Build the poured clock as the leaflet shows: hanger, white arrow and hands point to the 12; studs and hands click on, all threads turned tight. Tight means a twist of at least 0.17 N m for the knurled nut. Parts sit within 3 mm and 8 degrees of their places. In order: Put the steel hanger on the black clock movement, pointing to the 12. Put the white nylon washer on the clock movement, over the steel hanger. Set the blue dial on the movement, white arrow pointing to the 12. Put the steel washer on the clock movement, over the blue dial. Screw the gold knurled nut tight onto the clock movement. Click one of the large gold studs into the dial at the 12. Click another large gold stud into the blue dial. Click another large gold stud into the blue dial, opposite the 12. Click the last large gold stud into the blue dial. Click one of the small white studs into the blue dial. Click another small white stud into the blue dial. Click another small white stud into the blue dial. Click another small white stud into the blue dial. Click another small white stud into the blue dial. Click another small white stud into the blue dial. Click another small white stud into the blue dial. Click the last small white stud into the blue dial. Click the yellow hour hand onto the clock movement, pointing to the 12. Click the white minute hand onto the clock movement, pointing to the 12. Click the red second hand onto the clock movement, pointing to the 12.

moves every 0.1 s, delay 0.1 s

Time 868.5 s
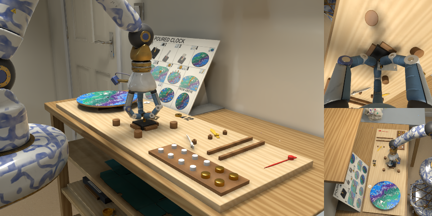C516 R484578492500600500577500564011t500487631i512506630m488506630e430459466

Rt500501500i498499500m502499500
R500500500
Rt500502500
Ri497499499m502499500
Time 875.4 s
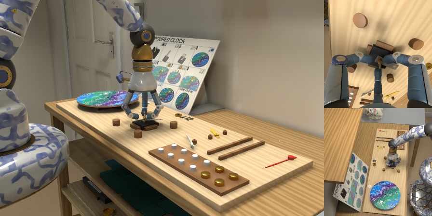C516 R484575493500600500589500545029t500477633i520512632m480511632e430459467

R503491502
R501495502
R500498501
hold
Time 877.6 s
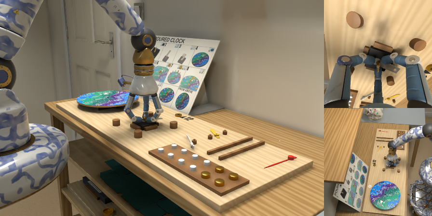C516 R485579493500600500590500544016t500485633i514508633m486508632e431461469

Rt500504500i502501500
Rt500500499i499499499m502499499
Rt500502497i494497497m506497497
hold
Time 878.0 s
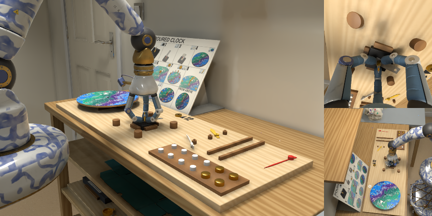C516 R485579493500600500590500544015t500486633i514508632m486508632e431461469

R500499500500496500500m504498498
R500499500500491500500t500502499i499500500m502499499
R500499500500487500500
R500500500500487500500i500499500
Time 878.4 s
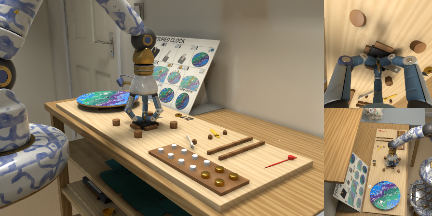C516 R485579493500600500586500551011t500486632i510507631m488507632e432461468

R500501500500492500500
hold
R500502500
R500503500
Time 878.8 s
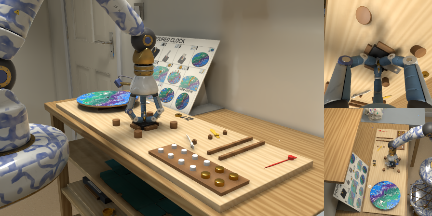C516 R485579493500600500580500559011t500486633i511506631m488507632e432461467

hold
hold
Ri499499500m502498499
Rt500501500i499500500m501499500
Rt500499500i501500500m499500500
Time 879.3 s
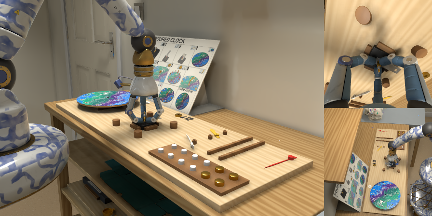C516 R485580493500600500581500559011t500486632i511506631m488507632e432461468

Rt500498500i501501500m499501500
Rt500497500i502501500m498502500
Rt500497500i503502500m497502500
Rt500493501i506504501m494504501
Rt500487501i511507502m488507501
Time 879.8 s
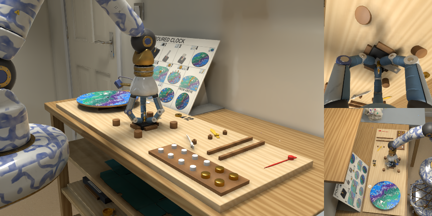C516 R485580493500600500581500559016t500483632i513507631m486508632e432461468

Rt500480501i514509503m482511502
Rt500477506i519511509m477513508
Rt500479507i514508508m479512509
Rt500493506i513507508m482510509
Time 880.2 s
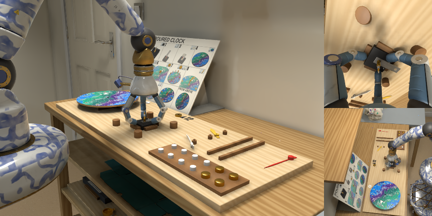C516 R485579493500600500581500559054t500460636i526515635m470518634e432461468

Rt500504502i512506506m484509507
Rt500506501i512507506m502499501
Rt500504500i513508507m510494498
Rt500502499i514509507m511493497
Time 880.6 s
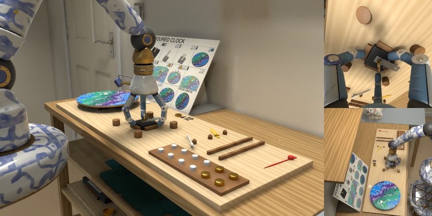C516 R485579493500600501581499559065t500460641i529516636m458525642e432460467

R500504501t500502499i515509507m507496498
R499499501i515510507m508495498
R499492502i516511507
R500479502m502499500
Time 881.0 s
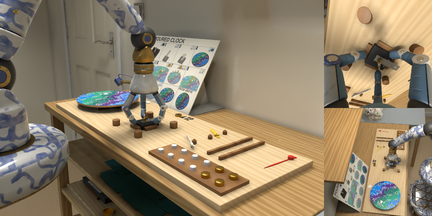C516 R485577493500600501581500559062t500462639i536521641m467519639e432460466

R500467506i497498498
R499472525499499500500i490494496m499501500
R499485547499497499500i490494496
R499495560498495499500
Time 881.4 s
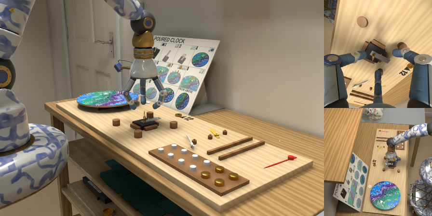C516 R485567500500600500580500560062t500462640i537521641m468519639e428458465

R499499562498493499500
R499502562498493499500
R498503563498493499500i499499500
R498502562498493499500
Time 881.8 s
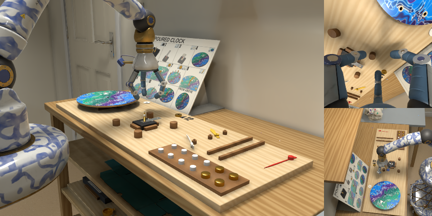C516 R485566526501600496574502567060t500462639i533520640m467519639e430466478

R499502561498493500500
R499502559499493500500
R499502554499493499500
R499502543499494499500
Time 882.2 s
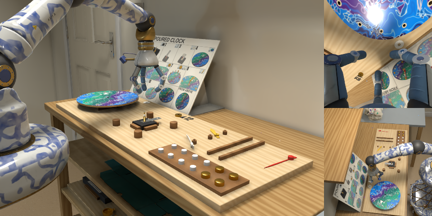C516 R485567551502600492567504574060t500462639i533519640m467519639e434483493

R500502531499495499500
R501501516
hold
hold
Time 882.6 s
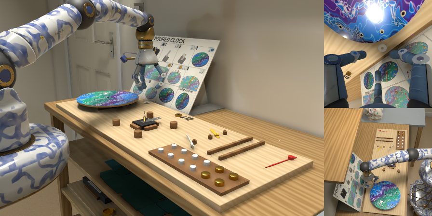C516 R485567562504599490563505578060t500462639i533519640m467519639e437498501

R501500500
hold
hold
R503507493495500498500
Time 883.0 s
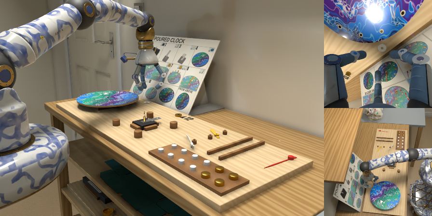C516 R485567562504600491563505578060t500462639i533519640m467519639e437498501

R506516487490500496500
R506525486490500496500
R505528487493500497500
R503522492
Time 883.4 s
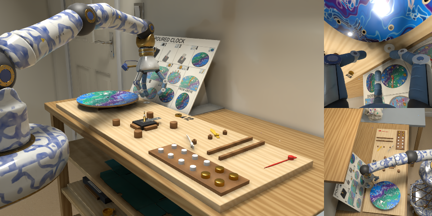C516 R487575557508598479563511577060t500462639i533519640m467519639e437503503

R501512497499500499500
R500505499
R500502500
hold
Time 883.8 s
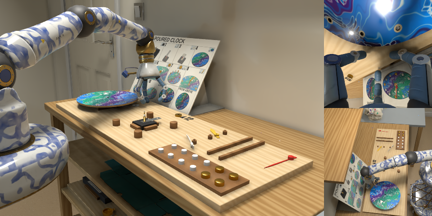C516 R488579556509597478563512576059t500462639i532519639m467519639e437504504

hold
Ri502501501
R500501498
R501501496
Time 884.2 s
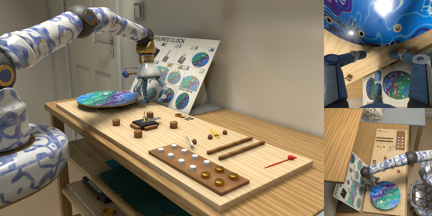C516 R488580556509597478563512576059t500462639i532518639m467519639e437504504

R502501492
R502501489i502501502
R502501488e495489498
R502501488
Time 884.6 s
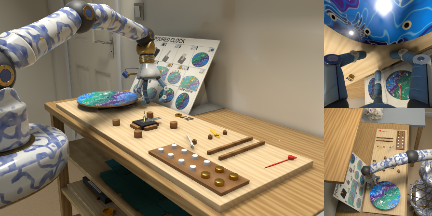C516 R488579553509597478563511577060t500462639i533519639m467519639e436501503

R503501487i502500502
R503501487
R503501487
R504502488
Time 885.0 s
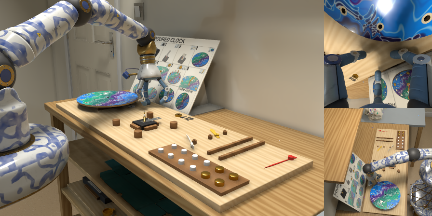C516 R489579548509597478563511577060t500462640i534520640m467519639e435496501

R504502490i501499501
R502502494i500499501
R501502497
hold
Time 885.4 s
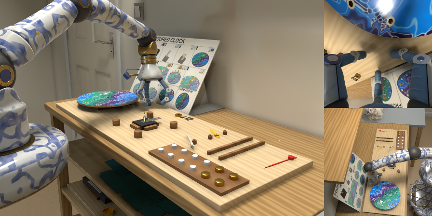C516 R490579545509597479563511577060t500462640i534519640m467519639e435493500

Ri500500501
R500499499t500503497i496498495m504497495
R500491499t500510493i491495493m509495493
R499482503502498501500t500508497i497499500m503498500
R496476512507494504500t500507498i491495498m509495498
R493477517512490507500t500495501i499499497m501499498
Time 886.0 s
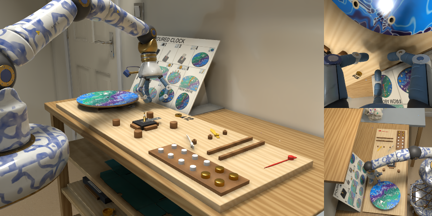C516 R490576545509597479562511577046t500470634i528516635m473516635e435491499

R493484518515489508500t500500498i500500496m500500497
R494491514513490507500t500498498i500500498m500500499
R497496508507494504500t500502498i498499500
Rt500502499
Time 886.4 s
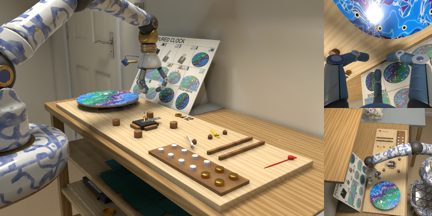C516 R487569553501600498550501587043t500470633i526515633m475514633e437485494

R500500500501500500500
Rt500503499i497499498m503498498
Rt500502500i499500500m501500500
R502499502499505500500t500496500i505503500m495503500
